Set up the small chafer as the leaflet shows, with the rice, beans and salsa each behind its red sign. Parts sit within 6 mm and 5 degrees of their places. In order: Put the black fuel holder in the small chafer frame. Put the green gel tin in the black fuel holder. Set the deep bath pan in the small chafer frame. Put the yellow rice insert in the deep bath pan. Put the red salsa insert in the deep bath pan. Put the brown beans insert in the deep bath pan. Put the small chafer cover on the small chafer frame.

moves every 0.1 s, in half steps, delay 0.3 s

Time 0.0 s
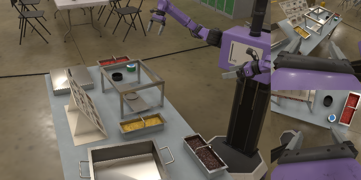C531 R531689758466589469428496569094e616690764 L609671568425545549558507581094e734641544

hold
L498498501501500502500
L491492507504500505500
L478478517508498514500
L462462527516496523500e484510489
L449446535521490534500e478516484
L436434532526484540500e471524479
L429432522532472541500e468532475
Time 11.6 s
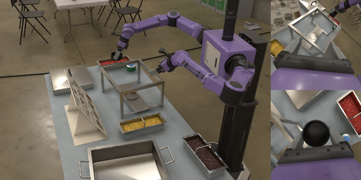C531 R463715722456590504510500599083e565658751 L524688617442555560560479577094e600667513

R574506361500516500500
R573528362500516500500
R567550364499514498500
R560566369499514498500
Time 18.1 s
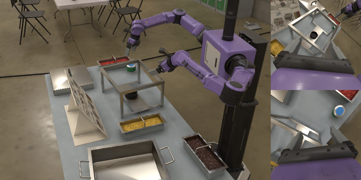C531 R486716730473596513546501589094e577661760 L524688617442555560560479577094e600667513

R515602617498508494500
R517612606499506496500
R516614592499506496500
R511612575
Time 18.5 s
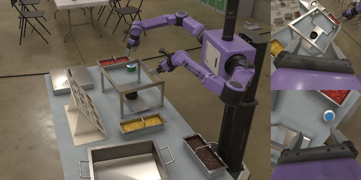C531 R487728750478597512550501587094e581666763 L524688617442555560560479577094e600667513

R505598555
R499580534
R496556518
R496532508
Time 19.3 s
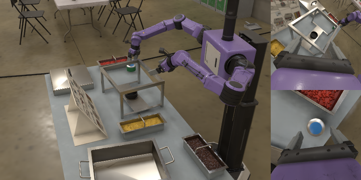C531 R489753767481597512552500585094e578670762 L524688617442555560560479577094e600667513

hold
R497512500
R496524501
R492538503499500498500
R491544505
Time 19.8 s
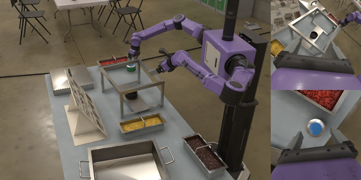C531 R489754767481597512552500585094e578671762 L524688617442555560560479577094e600667513

R491544505
R491538505
R494526502
hold
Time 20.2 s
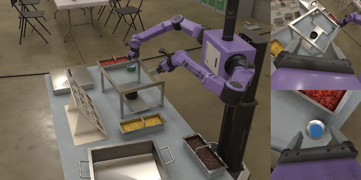C531 R488760768481598511552500585094e575671760 L524688617442555560560479577094e600667513

hold
R500502500
hold
hold
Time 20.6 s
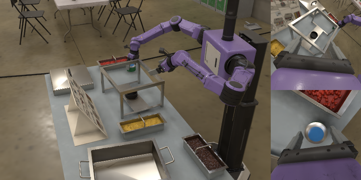C531 R487763768481598511552500585094e573672759 L524688617442555560560479577094e600667513

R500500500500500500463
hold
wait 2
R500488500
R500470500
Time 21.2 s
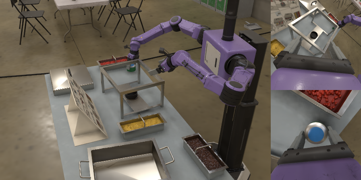C531 R487763768481598511552500585071e573672759 L524688617442555560560479577094e600667513

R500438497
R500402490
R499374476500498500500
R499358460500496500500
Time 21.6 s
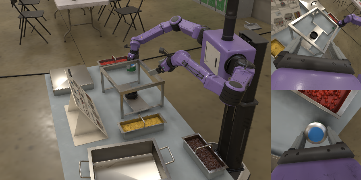C531 R487761768481598511552500585071e573672759 L524688617442555560560479577094e600667513

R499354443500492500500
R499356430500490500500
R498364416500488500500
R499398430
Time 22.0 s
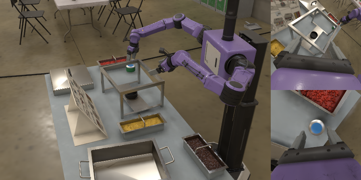C531 R487744765481597511551500586064e578669762 L524688617442555560560479577094e600667513

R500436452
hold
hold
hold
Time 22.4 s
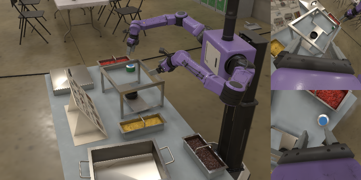C531 R487724753479597510546501589057e580664763 L524688617442555560560479577094e600667513

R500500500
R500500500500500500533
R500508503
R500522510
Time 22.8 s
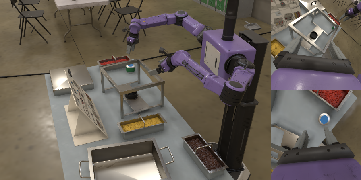C531 R487723752480597510546501589057e580663762 L524688617442555560560479577094e600667513

R502548522
R501574534
R504598545
R506612553
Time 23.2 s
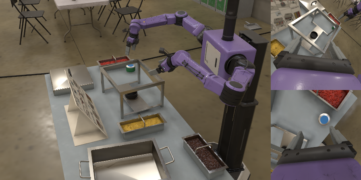C531 R487725753480597510546500589090e580664762 L524688617442555560560479577094e600667513

R509612554
R512602551
R511584540
R508566527
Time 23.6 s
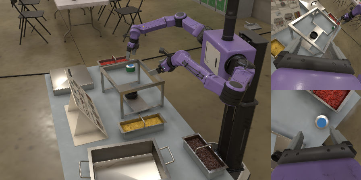C531 R487740760480598510546500589090e579667763 L524688617442555560560479577094e600667513

R503546513
hold
hold
hold
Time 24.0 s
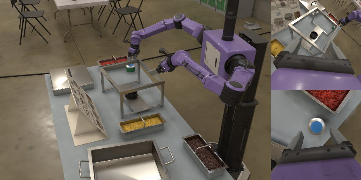C531 R488751765480597510546500589090e579669762 L524688617442555560560479577094e600667513

hold
R500502500
R497512502502500499500
R494524502
R491536505
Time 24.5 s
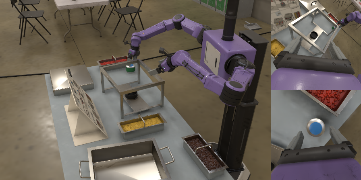C531 R488753765480597510546501589090e578670762 L524688617442555560560479577094e600667513

R489544506
R489544506
R492540506
R495528504
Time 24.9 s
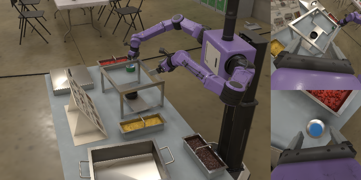C531 R487757766480598511546500589090e576670761 L524688617442555560560479577094e600667513

R498518501
hold
hold
hold
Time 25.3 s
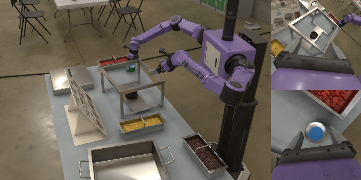C531 R486763766481598511546500589090e572672759 L524688617442555560560479577094e600667513

hold
R500498500500498500467
hold
hold
hold
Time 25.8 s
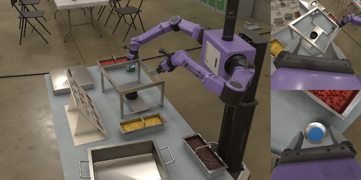C531 R486763766480597511546500589084e572672758 L524688617442555560560479577094e600667513

R500488500
R500470500
R499438496
R500404490
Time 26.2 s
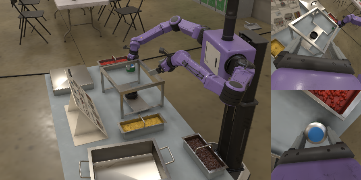C531 R486763767480598510546500589070e572672759 L524688617442555560560479577094e600667513

R500374477
R500356464500498500500
R501352446500494500500
R500352432500492500500
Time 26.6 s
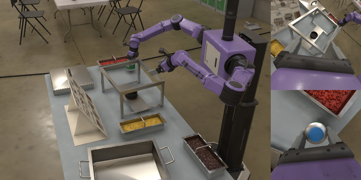C531 R486752766480597510546500589070e576669761 L524688617442555560560479577094e600667513

R502360418502490499500
R502366405502490499500
R502376392502488499500
R503386381500488500500
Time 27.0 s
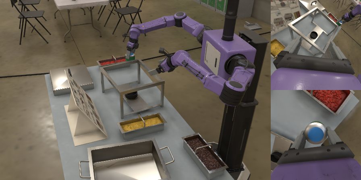C531 R486731757479597510543500590070e580665762 L524688617442555560560479577094e600667513

R505398369500486500500
R506410361499486498500
R507426353499484498500
R508444347499484498500
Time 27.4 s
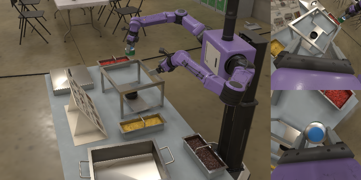C531 R486714741479597509537499593070e578658760 L524688617442555560560479577094e600667513

R510466340500484500500
R509486339500484500500
R509508339500484500500
R508528341500484500500
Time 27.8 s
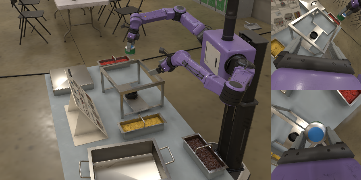C531 R487704719479597507530499595070e573651755 L524688617442555560560479577094e600667513

R506548345498482501500
R504568352497484500500
R502584362497482500500
R500600373497484500500
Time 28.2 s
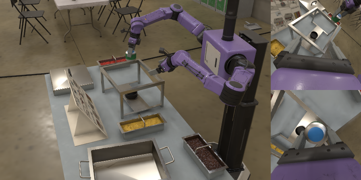C531 R488707696478597506522498597070e565647746 L524688617442555560560479577094e600667513

R499614384498484501500
R499626397498486501500e440552435
R499628417
R499626440498492501500
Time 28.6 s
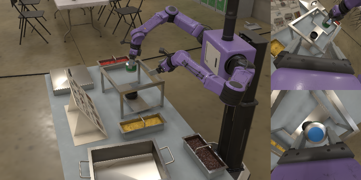C531 R489720676478598504514499599070e555649735 L524688617442555560560479577094e600667513

R498610461
R500590480
R499562493
R500536497
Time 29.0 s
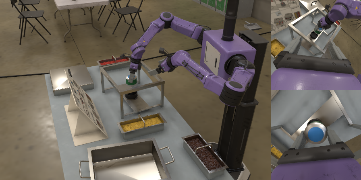C531 R488736666478598503510499600070e549655729 L524688617442555560560479577094e600667513

hold
hold
hold
hold
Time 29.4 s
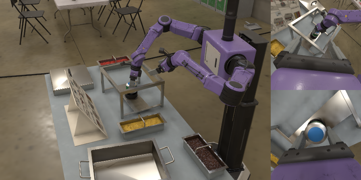C531 R488746664478597502509500600070e547661726 L524688617442555560560479577094e600667513

hold
R500502500
R498506501
R498510501499500498500
R498512501
R498512501
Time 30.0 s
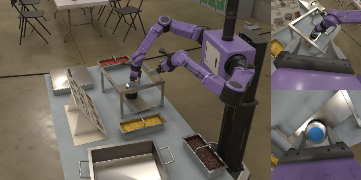C531 R488747664478597502509500600070e546662726 L524688617442555560560479577094e600667513

R500512500
R500514500
R500514500
R500514500
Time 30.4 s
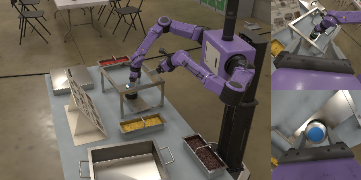C531 R488749664478598502509500600070e546662726 L524688617442555560560479577094e600667513

R500514500
R500514500
R500514500
R502514499
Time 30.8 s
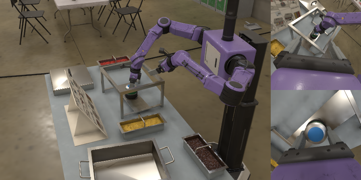C531 R488751664479598502509500600070e546664725 L524688617442555560560479577094e600667513

R502514499
R502514499
R500514500
R500514500
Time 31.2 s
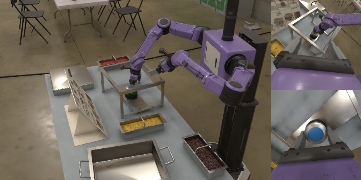C531 R488753664478598502509500600070e545665725 L524688617442555560560479577094e600667513

R500514500
R500512500
hold
R500498500
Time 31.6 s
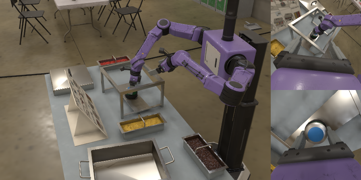C531 R488756664478598502509500600070e545666724 L524688617442555560560479577094e600667513

hold
hold
hold
hold
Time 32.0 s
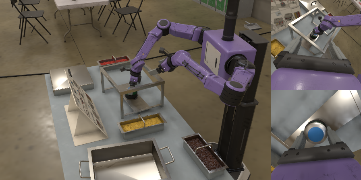C531 R488756664478598502509500600070e545666724 L524688617442555560560479577094e600667513

hold
R503500500500500500520 L500500500500500500460
L500500500500500500460
L500500500500500500460
L500500500500500500481
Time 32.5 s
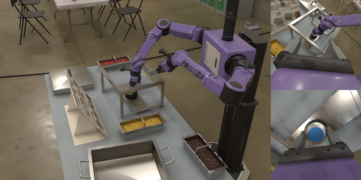C531 R488756664478598502509500600073e545666724 L524688617442555560560479577094e600667513

R500500500
hold
R500496500
R500484500 L500510503500494497500
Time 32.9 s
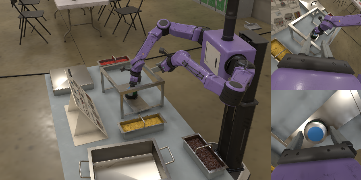C531 R488756664478598502509500600090e545666724 L524688617442555560560479577036e600667513

R498466501 L498522507502488493500
R493440508501496502500 L497542515504478489500
R488416517502492503500 L496558521507470487500
R481394530503486508500 L495570526508462484500
R472380542505482509500 L495572529509458483500
R467372549504478512500 L496562528509458483500
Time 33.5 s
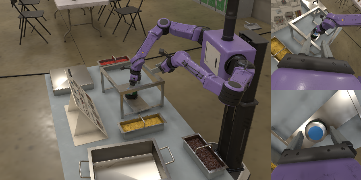C531 R487751665478598502508500600090e546663726 L523692618440556557554476581036e597668514

R464370551507476512500 L498548524511462484500
R462370552505474514500 L498532517509470488500
R464372551507474512500 L499522511505478491500
R466382547505474514500 L499514506504486495500
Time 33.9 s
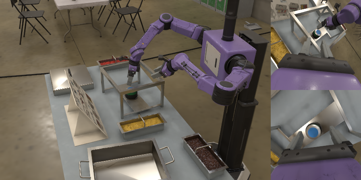C531 R483734670473596501499498600090e551655732 L522702622435560547534468588036e589670519

R471396541507476512500
R477420533506480511500
R484440525505484509500 L500500500
R489464516
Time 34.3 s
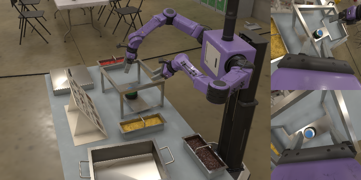C531 R478715678466594500486495599090e556649736 L522705624433561541522464590036e586670522

R495480509
R498492504501498502500
hold
hold
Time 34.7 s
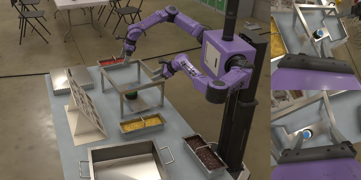C531 R475707681462593499478492597090e558648738 L522706624432561541521463591036e586670522

hold
B501500502
B503500509
B507500519
R498502497 B511500531
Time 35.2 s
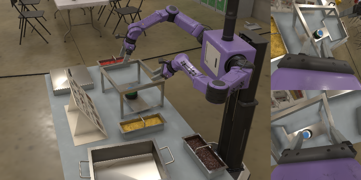C531 R475706682462592499477491597090e558647738 L522706624432561541521464591036e586670522

R498502494 B515501541
L499502496 B518501551
R499500496 B521501558
B523501565
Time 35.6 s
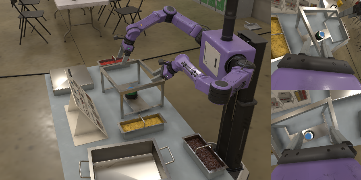C531 R470706672462592497472491596090e547647731 L520705616430561537516464592036e591670517

R500500497 L500500497 B526502573
L500500497500498500500 B528502580
R501500494 B530502583
B531502585
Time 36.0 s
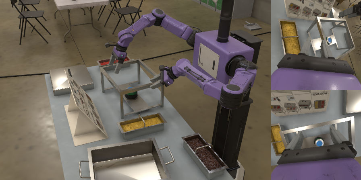C531 R459706641463592491456491590090e524647711 L518706595425561524501464593036e605670508

R502498499500498500500 B532503588
R502498499 B532503589
B531503587
B530503583
